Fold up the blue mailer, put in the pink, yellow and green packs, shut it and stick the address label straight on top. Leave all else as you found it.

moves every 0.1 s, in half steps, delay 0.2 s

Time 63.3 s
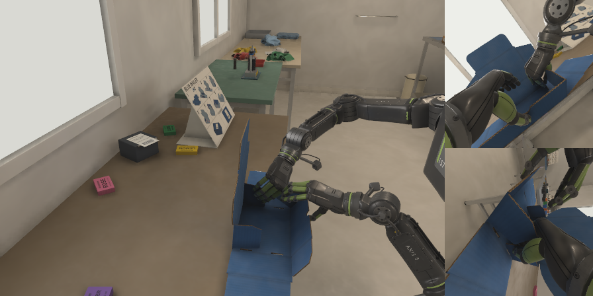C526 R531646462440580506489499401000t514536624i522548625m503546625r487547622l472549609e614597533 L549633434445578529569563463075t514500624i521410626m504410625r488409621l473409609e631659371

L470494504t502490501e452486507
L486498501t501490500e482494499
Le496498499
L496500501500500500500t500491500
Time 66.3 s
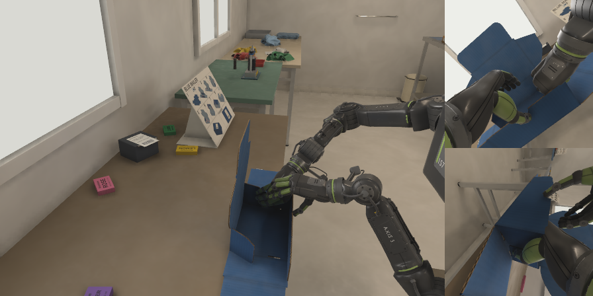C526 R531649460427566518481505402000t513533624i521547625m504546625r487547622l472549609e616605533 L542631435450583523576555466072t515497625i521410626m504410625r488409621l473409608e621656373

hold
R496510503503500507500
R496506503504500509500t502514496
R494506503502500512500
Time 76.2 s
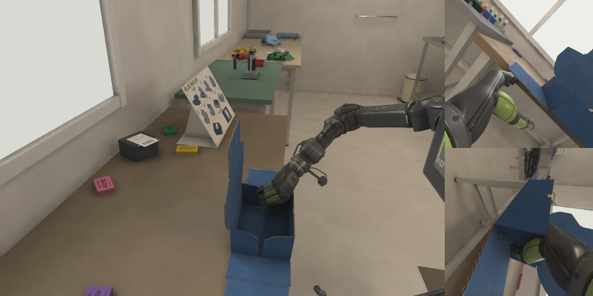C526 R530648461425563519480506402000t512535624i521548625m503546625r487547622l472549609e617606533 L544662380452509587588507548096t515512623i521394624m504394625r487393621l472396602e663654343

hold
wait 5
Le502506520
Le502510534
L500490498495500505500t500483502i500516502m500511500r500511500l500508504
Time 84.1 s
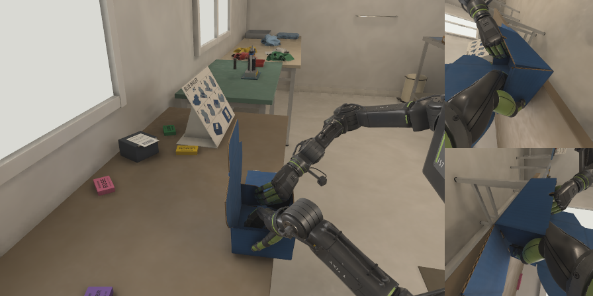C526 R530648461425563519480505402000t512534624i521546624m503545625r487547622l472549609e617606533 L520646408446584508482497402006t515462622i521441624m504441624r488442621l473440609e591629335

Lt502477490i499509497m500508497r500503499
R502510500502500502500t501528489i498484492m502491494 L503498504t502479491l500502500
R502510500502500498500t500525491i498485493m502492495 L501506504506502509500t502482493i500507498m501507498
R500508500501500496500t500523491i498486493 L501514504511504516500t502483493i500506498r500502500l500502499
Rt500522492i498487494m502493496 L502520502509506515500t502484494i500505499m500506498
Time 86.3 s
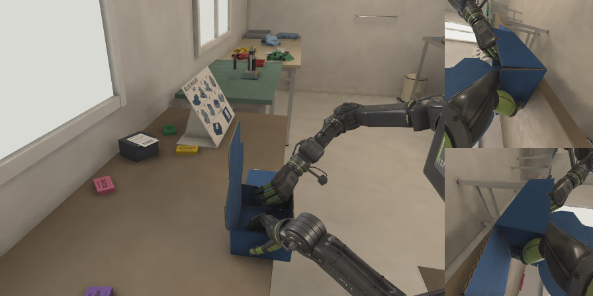C526 R531648461427565520479506402003t511530625i519548624m505547625r487549622l472550609e616605532 L520650408440579513478499403004t511463622i521444624m504444624r488444622l472445609e595631334

R514476497498504502500t504472498i500531500m500527501r499529501l500530501 L504530499498506498500l501501500
R510448498494508501500t505463497i501536500m500537500r500539500l500535498
R508426499490514500500t503470498i502539499m500538500r501535501l501532493e498472509
R509420496483522497500t500484499m500526500r501523499l501518494
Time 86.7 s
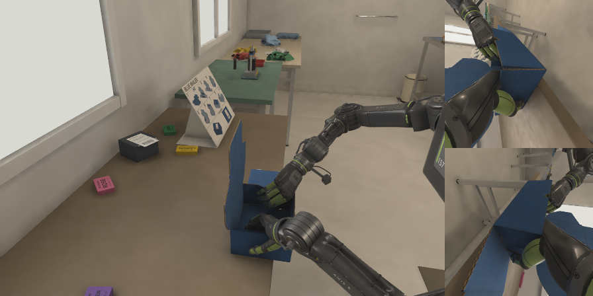C526 R533645460427565521476505403047t514509624i518573626m504570626r487573623l471576611e617605534 L520650408441579514475499403004t511463623i520444624m504444624r487445621l472445609e594631334

R513430493479530496500t499496500i502514498m500516499r500512499l501511494
R513448492475534497500i501503499r500508499
R511464492473534497500r500505499
R511476494473534495500
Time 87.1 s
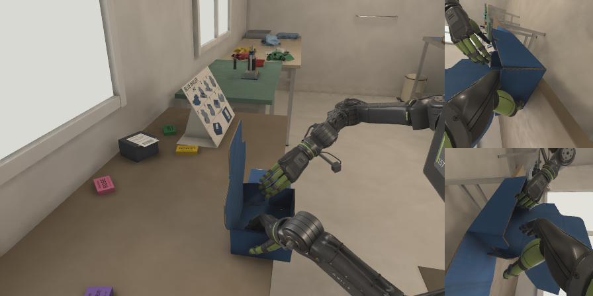C526 R536629460433570525459493409096t515487623i521606624m504604626r487603622l473599605e617603534 L520650408441579514475499403004t511463623i520444624m504444624r487445621l472445609e594631334

R511480494473536495500l499504498
R509486494475536497500
R509488496475536497500
R509490496473534495500
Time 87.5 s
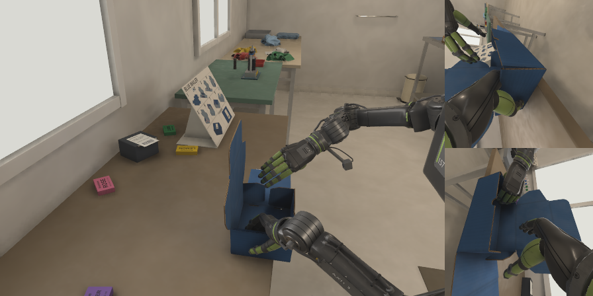C526 R539624458441577526437476426096t515487623i521606624m504606625r487607621l472602603e615608530 L520650408441579514475499403004t511463623i520444624m504444624r487445621l472445609e594631334

R507490497473534495500
R507490497475534497500
R509492496475536497500e485516476
R510492498473536497500
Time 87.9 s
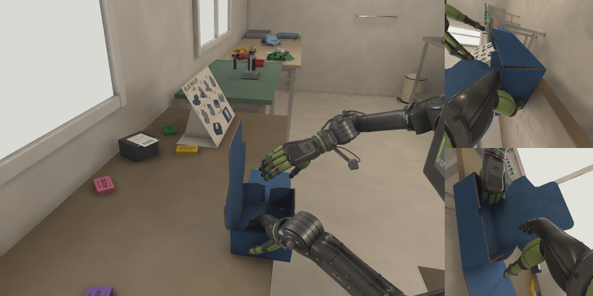C526 R542622458451584523418465455096t515487623i521606624m504606625r487607621l472604602e613613525 L520650408441579514475499403004t511463623i520444624m504444624r487445621l472445609e594631334

R510494498473534495500
R510494498473534495500
R508496500475534497500
R508516509479530496500
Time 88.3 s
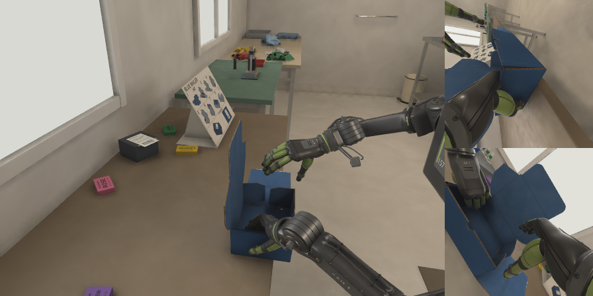C526 R545621457458589518410461482096t515487623i521606624m504606625r487607621l472604602e610617519 L520650408441579514475499403004t511463623i520444624m504444624r487445621l472445609e594631334

R508540519481526495500
R506550523481524497500
R505548526484522499500
R500536535489516498500
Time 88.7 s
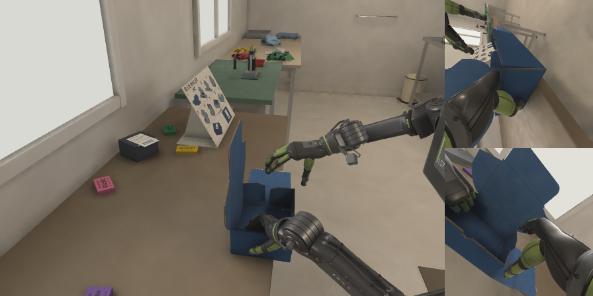C526 R547626459463592511408462508096t515487623i521606624m504606625r487607621l472604602e614624517 L520650408441579514475499403004t511463623i520444624m504444625r487445621l472445609e594631334

R494522544493508497500e528500531
R489514549497502494500e525488538
R479512551498500490500
R456520539496500478500
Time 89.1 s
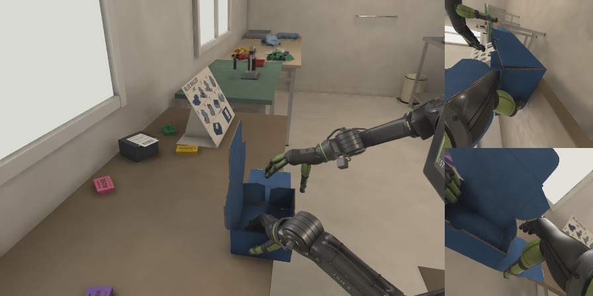C526 R547633469466594507408466520096t515487623i521606624m504606625r487607621l472604602e620625523 L520650408441579514475499403004t511463623i520444624m504444625r487445621l472445609e594631334

R439526520494500467500
R446526482490498469500
R462520448486498478500
R478512435486500490500
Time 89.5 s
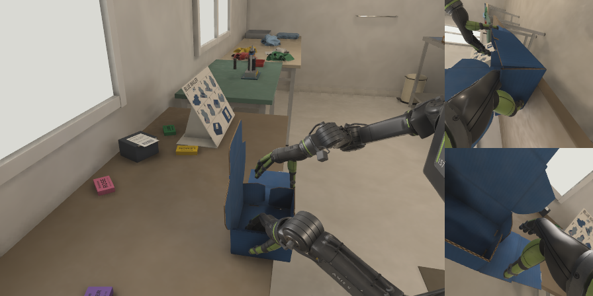C526 R538638474483599503404483521096t515487623i521606624m504606625r487607621l472604602e615622520 L520650408441579514475499403004t511463623i520444624m504444625r487445621l472445609e594631334

R486504437487500498500
R489500443486498503500
R490500445486498503500e487506476
R491502451486498503500t505499500i503502500
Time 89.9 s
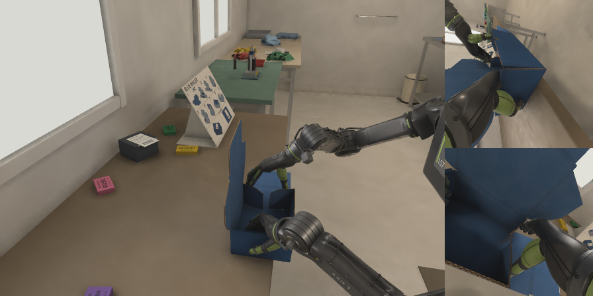C526 R534640461490599493403492522096t511488623i518605624m504606625r487607621l472604602e610624511 L520650408441579514475499403004t511463623i520444624m504444624r487445621l472445609e594631334

R492500467490498500500i503502500
R500494508500500500500t504498500m500501500
R509486547513502502500
R520480572518502501500i499501500
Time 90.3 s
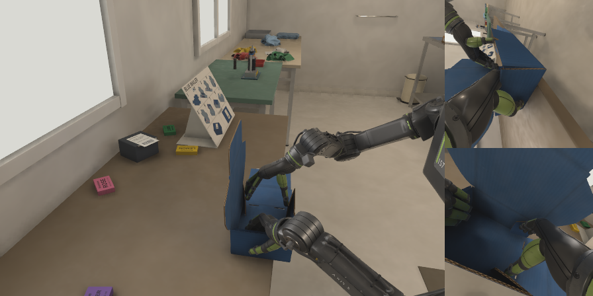C526 R532640453490598485403493521096t515489623i522606624m504605625r487607621l472604602e608625509 L520650408441579515475499403003t511463623i520444624m504444625r487445621l472445609e594631334

R526476574514502501500t500499499i499502499
R535486558498506509500t499499499i499502499
R546498538477512517500t498500500i499501500
R553508524462516524500t500500501e593540552
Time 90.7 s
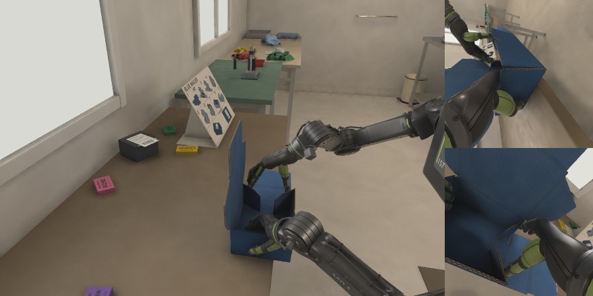C526 R537636467487599495403489522096t517487623i522606624m504606625r487607621l472604602e614623519 L520650408441579514475499403003t511463623i520444624m504444625r487445621l472445609e594631334

R554512516454518527500
R553516512452518527500t499500500
R555516512452518527500
R555516510453518529500
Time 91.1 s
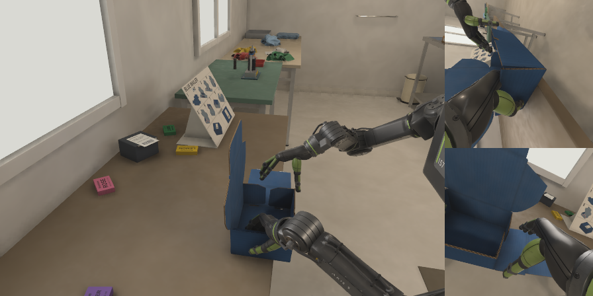C526 R548637471467590470410480538096t517487623i521605624m504606625r487607621l472604602e637633528 L520650408441579514475499403004t511463623i520444624m504444625r487445621l472445609e594631334

R554518508451518530500
R552520508451518530500
R551520509451518530500
R552520506450520528500
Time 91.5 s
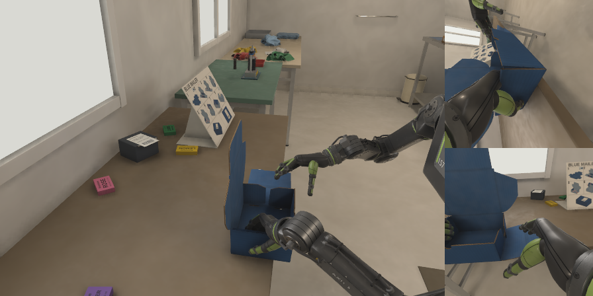C526 R559640473444565448421478557096t515487623i521605625m504606625r487607621l472604602e666641527 L520650408441579514475499403004t511463623i520444624m504444625r487445621l472445609e594631334

R552520506450520528500
R550522507453520529500
R546526508456518527500
R530542509471512518500
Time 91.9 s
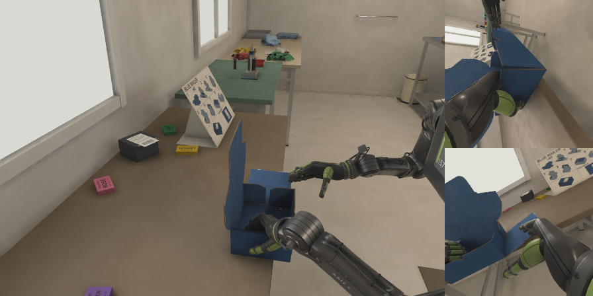C526 R570643474426529439434486574096t515487623i521605625m504606625r487607621l472604602e695649504 L520650408441579514475499403004t511463623i520444624m504444625r487445621l472445609e594631334

R510556508487506508500
R498564511
R492562512498500500500
R476538511
